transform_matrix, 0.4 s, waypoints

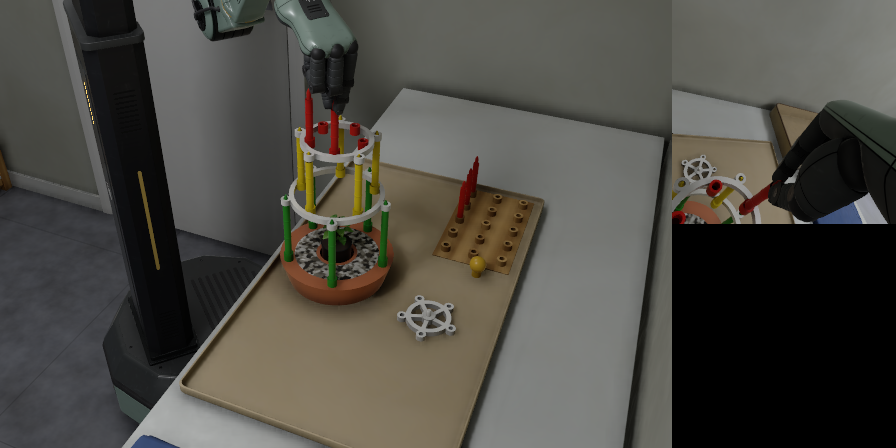R 130 -593 392, 1 -9 -100, 9 -99 9, 0, tips 19 45 149, 22 65 151, 8 54 77, -14 52 68. Base. Camera -276 -1494 907, 33 72 -60, 91 -41 0
matrix: 0.996 0.089 0.011 0.130 0.089 -0.992 -0.090 -0.593 0.003 0.091 -0.996 0.392; gripper: 0.000; thumb: 0.019 0.045 0.149; index: 0.022 0.065 0.151; middle: 0.008 0.054 0.077; ring: -0.014 0.052 0.068
base: 0.000 0.000 0.000

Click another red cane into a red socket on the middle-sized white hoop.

matrix: 0.996 0.089 0.011 0.129 0.090 -0.992 -0.090 -0.594 0.003 0.090 -0.996 0.391; thumb: 0.020 0.053 0.146; index: 0.023 0.057 0.148; middle: 0.008 0.053 0.076
base: 0.000 0.000 -0.001
